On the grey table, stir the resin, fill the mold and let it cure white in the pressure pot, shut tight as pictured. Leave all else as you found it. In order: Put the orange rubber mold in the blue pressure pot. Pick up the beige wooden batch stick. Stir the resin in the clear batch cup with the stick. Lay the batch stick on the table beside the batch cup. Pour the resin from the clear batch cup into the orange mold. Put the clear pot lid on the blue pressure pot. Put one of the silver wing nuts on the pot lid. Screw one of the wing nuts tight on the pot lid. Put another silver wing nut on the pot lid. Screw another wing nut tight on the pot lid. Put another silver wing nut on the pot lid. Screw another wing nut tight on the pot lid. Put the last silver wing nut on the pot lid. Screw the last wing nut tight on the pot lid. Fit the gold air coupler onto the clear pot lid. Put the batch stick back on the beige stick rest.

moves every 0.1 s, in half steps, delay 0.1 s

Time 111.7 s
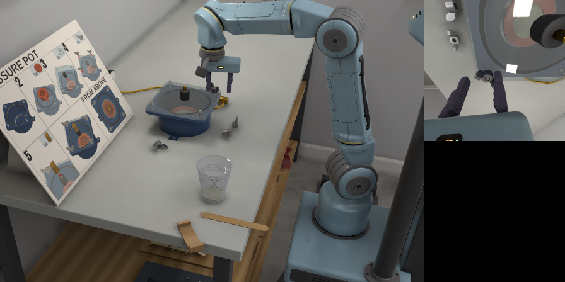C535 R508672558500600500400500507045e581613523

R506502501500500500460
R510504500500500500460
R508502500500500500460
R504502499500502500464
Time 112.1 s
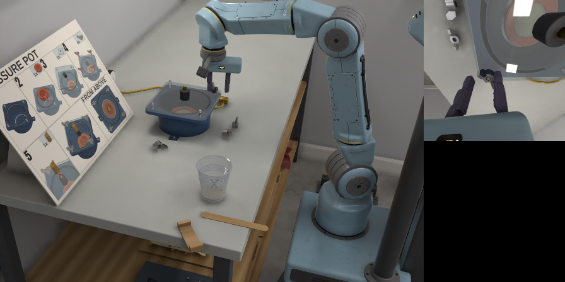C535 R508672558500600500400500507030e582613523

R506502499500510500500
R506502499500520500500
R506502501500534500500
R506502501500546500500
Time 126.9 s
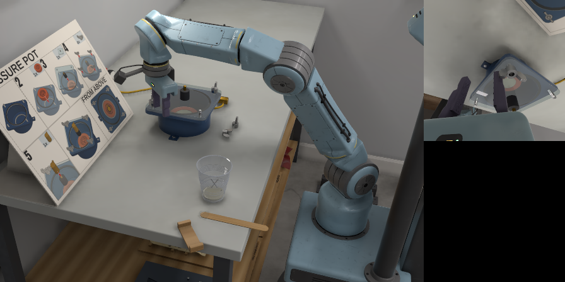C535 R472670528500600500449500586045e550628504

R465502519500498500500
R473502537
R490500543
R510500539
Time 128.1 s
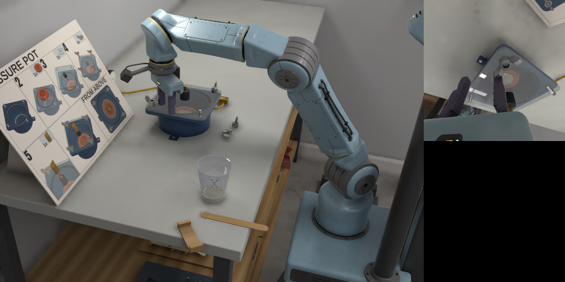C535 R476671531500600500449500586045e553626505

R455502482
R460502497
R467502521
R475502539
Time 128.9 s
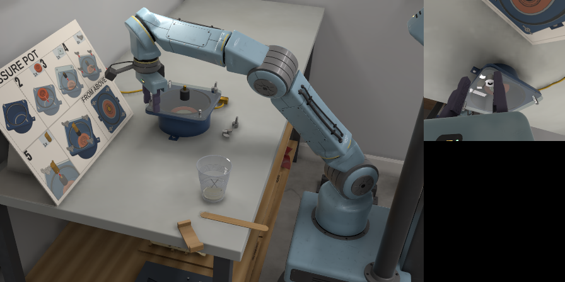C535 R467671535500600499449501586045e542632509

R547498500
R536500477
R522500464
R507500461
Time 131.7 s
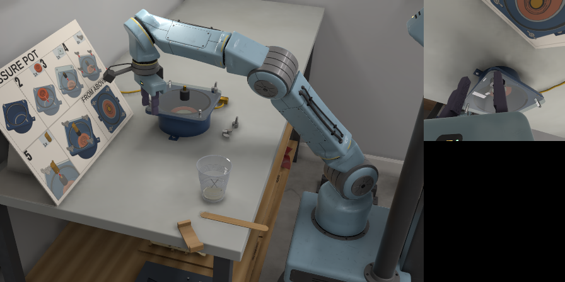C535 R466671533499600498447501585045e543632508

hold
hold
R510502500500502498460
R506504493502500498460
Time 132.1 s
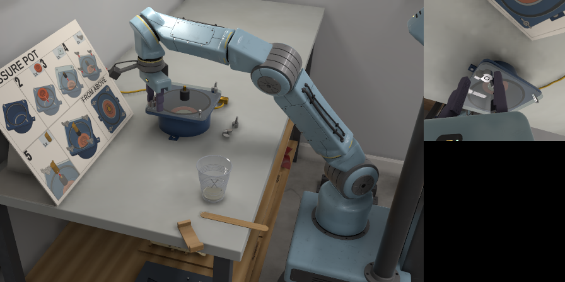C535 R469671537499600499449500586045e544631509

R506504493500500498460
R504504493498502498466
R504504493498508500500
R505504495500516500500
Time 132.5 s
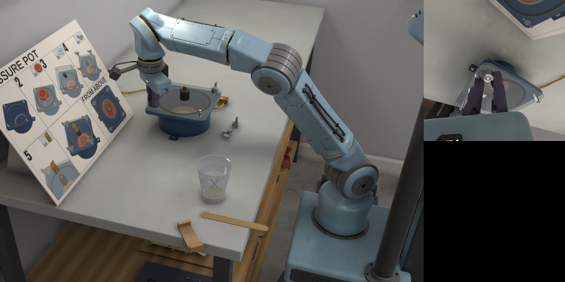C535 R469672537500600500449500586018e544631508

R505504495500528500500
R507504495500540500500
R508504493498548500500
R510504494498548500500
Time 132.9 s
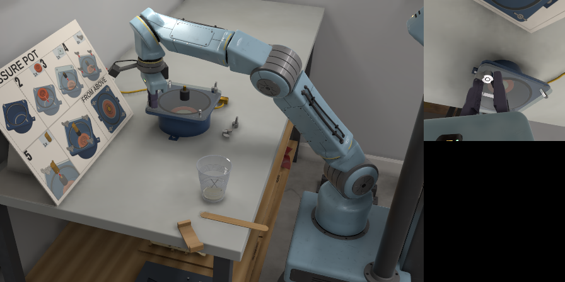C535 R469672537500600500467500594020e544631507

R510504492498546500500
R512504492498540500500
R512504492498530500500
hold
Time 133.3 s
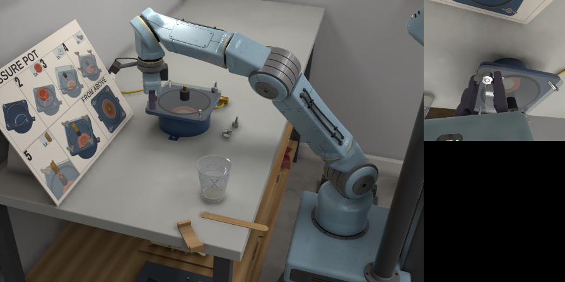C535 R469672538499600501486499599027e543632505

hold
R510504490498510498503
R510504490498500498500
R508504490498482498500
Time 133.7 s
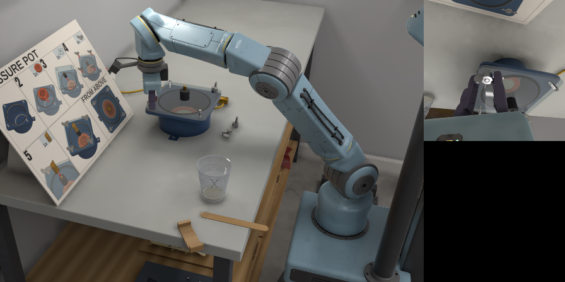C535 R469672538499600501486499599027e544632505

R508504490498464498500
R508504492498464498500
R506502491498470498500
R506488493498484498500
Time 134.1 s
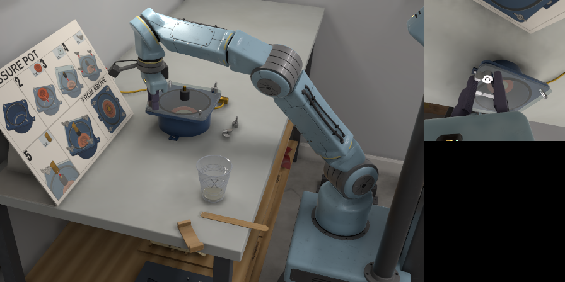C535 R469672537499600501461499592030e544631507

R503472497498494498500
R501456496498490500500
R495452495500482500515
R483470494500468500500
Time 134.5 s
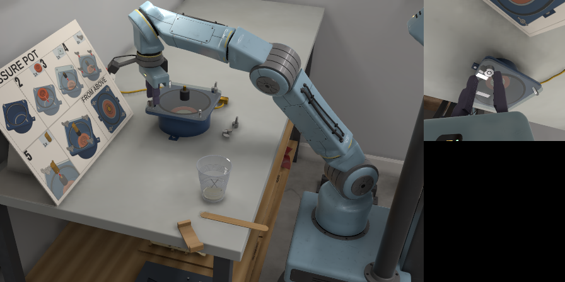C535 R468666537500600500452500588030e544631509

R475496494500462500500
R480506498500474498500
R492502498500490500500
R498502500500498500500
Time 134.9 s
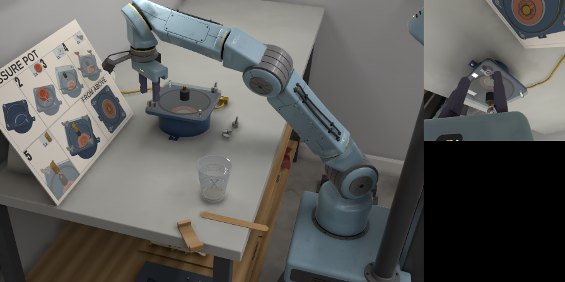C535 R465664536500600500435500576045e540634513

hold
hold
hold
R503500503500506500485
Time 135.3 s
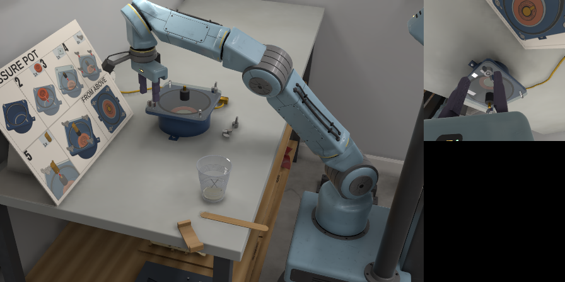C535 R465664536500600500435500576045e540634513

R507502504500512500500
R511506505500522500500
R514508503500530500500
R516510503500532500500
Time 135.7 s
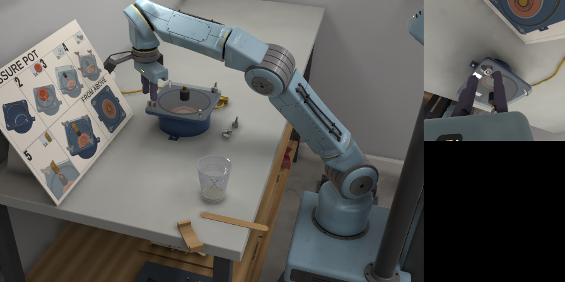C535 R466665536500600500445500583030e541633512

R515512505500530500500
R512520503500520500500
R506526501500510500500
R502532498
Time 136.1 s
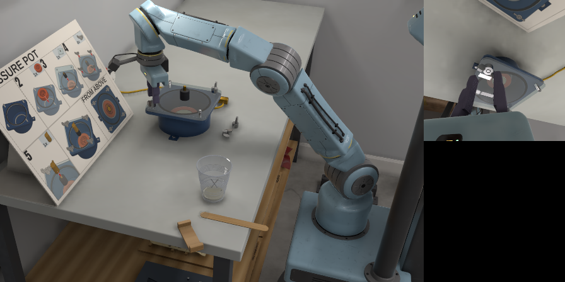C535 R469667537500600500460500592030e544631509

R500540498
R500540498
hold
hold
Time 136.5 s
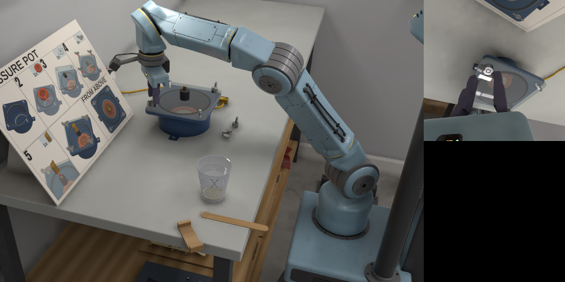C535 R469667537498600501462499592030e545630508

R501540496497500495470
R503540495
hold
R503540495497502495500
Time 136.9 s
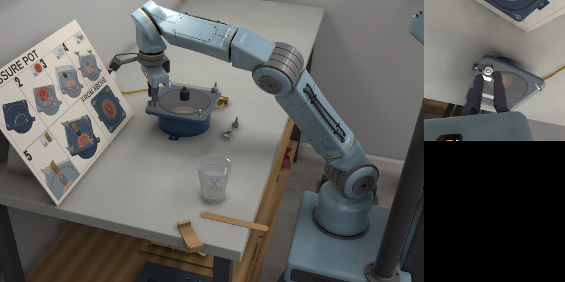C535 R469667537498600501462498592013e545630508

R503540495497512495500
R503542497497522495500
R500542500497530495500
R502542500497534495500e491512477
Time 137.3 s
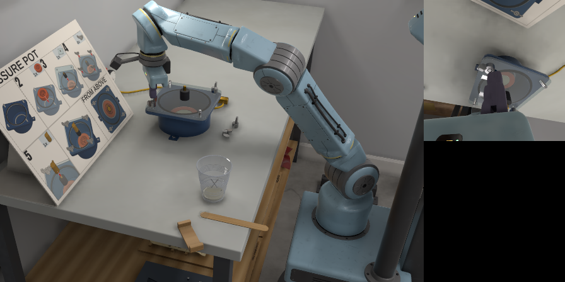C535 R470667537498600501472499596000e545630507

R502542498497524495500
R502542498
hold
hold
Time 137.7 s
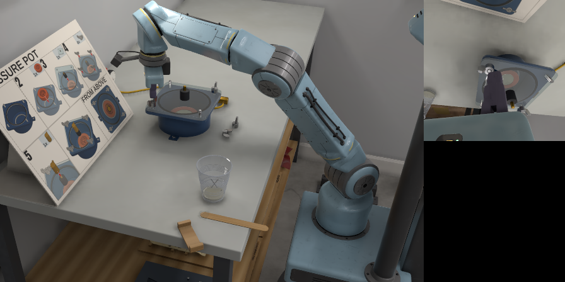C535 R470667537497600501484499599000e544631505

R502542498497496493521
R500542498497490493500
R500542498497486493500
R498538498497484495500
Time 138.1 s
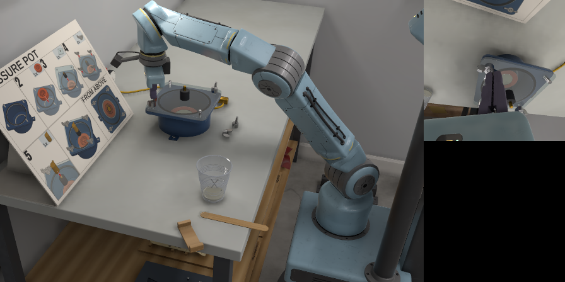C535 R470667537498600501480498598012e544631506

R498516500497488495500
R500492500497492495500
R511482498498476498500
R528478496500454498500
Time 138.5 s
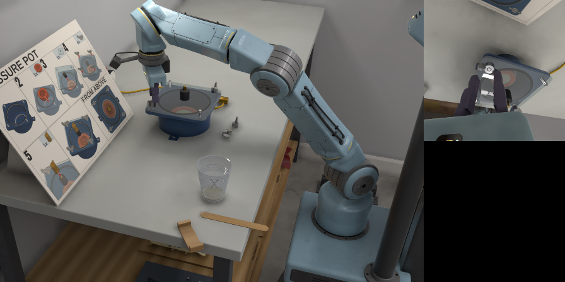C535 R470666537500600500471500596027e544631507

R539488492503438497500
R543498489503428497523
R547502490503424497500
R547504490505424497500
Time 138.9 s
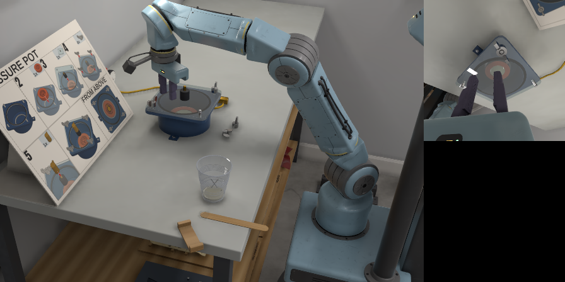C535 R479664535501600502429499571035e553625508

R545504490505424497500
R545504490505422497500
R545504492505424497500
R545504490505426497500
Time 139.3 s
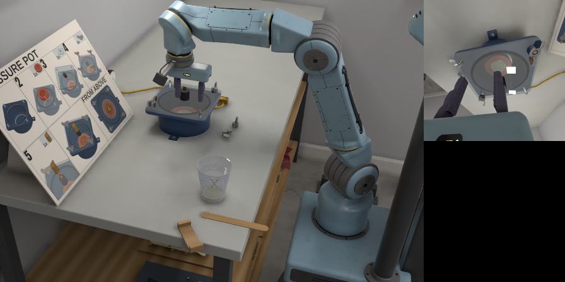C535 R489664533500600506402499519050e567618511

R545504490504424499500
R545504490506424501500
R545504490506422501500
R545504490504426501500
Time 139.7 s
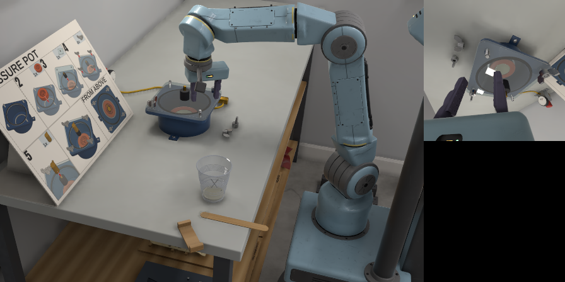C535 R499665531495599509408499462050e581613515

R546510488504424501500
R546518488504424501500
R543528489503426503500
R544536487503424503500
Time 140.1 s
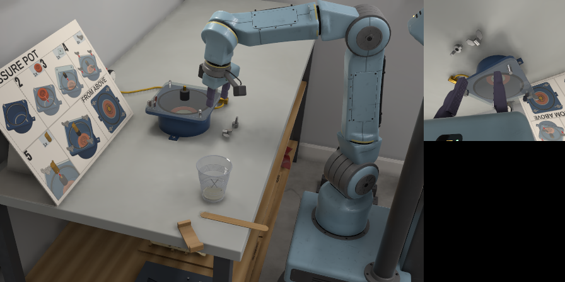C535 R509668529489599507443500418050e594610521

R546546486503422505500
R544552487501426504500
R539546490502438502500e537502529
R528536492502452502500
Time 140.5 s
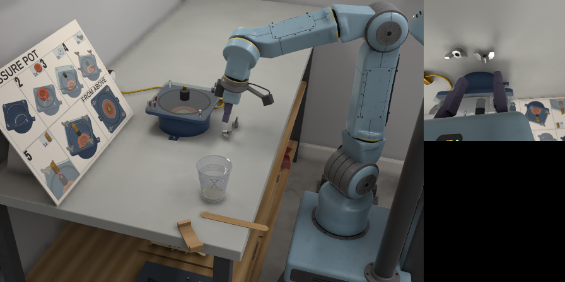C535 R519678526483599500497500400050e606610527

R515520495500472502500
hold
hold
hold
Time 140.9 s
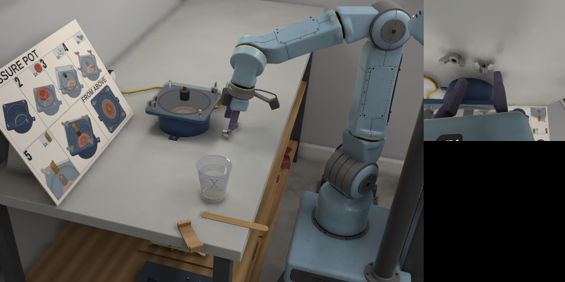C535 R522682525483598497514500401050e609610530

R498514500
R498530500
R496540501
R496540501500498500500
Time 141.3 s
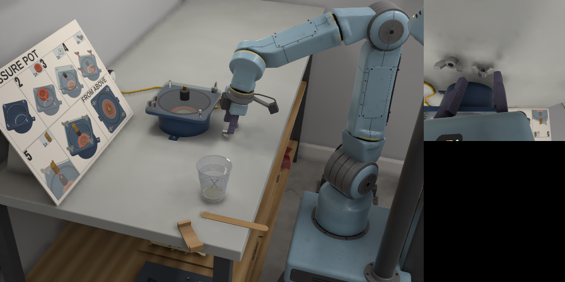C535 R521686525483598497514500401050e608610529

R496532501
R498520500
R498514500502500500483
hold
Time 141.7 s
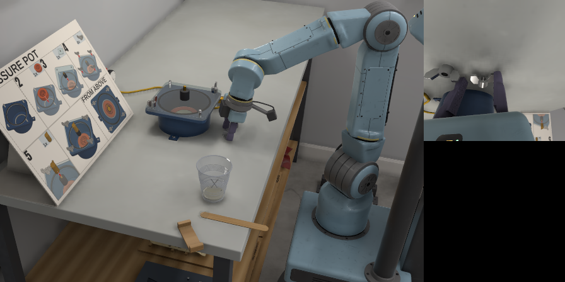C535 R521691525482598497515500401050e605610528

hold
hold
hold
R498514500500500498494
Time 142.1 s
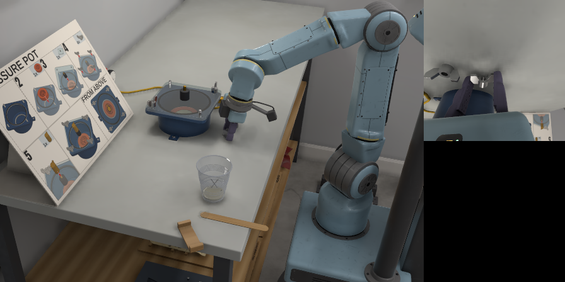C535 R521691525482598498515500401037e605610528

hold
hold
R498514500500500500513
hold
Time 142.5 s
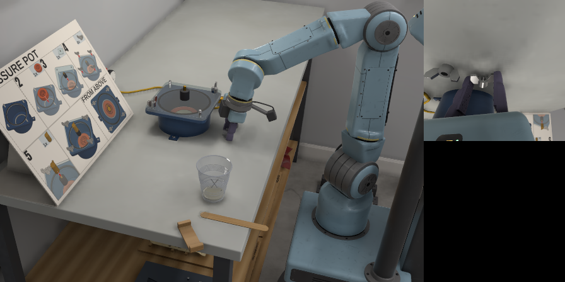C535 R521691525482598498515500401037e605610527

hold
hold
R500510500
R500502500
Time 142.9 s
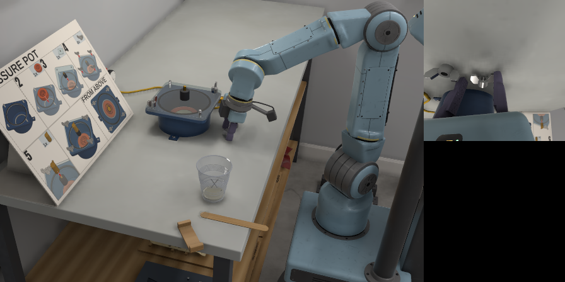C535 R521691525482598498515500401050e606610528

R502490500
R504472501
R504462501
R504468501
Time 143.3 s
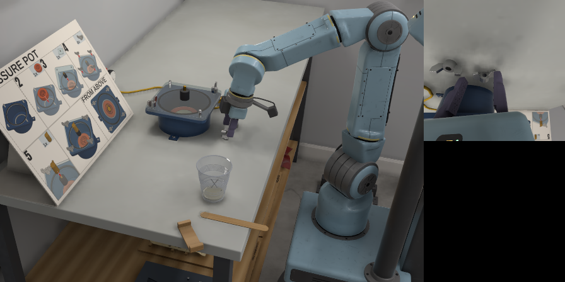C535 R521687525482598498515500401050e607610528

R502478500
hold
hold
hold
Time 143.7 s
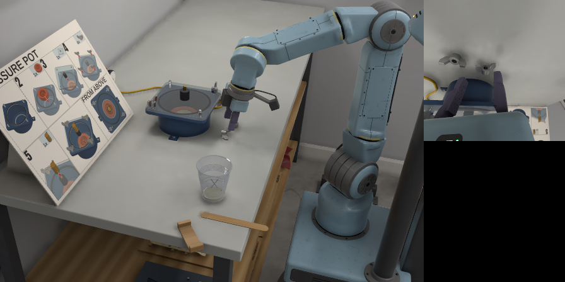C535 R522683525482598498515500401050e609610530

R495500497500514500500
R489500493500526500500
R491500494500520500500
hold
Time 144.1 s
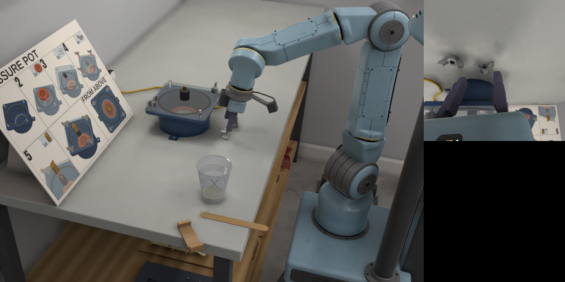C535 R520683525482598500505501400050e608610528

hold
R498514502
R498530502
R496538501500502500500
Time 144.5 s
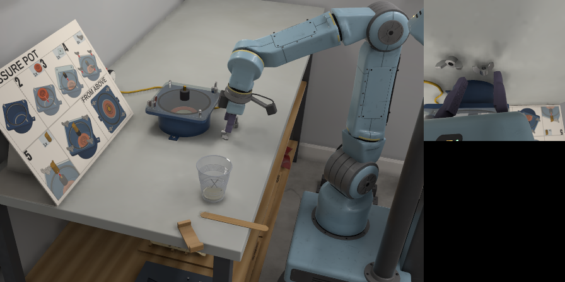C535 R520685525482598500502500400050e607610528

R498538502
R498532502
R498520500
R498516502500500498484
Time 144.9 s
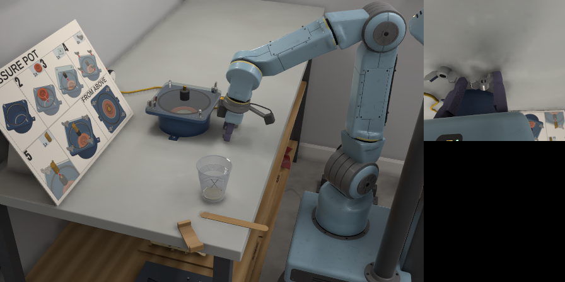C535 R519691524482598500501500400050e604610526

R498502500500500500500
hold
R500500500500500500510
hold
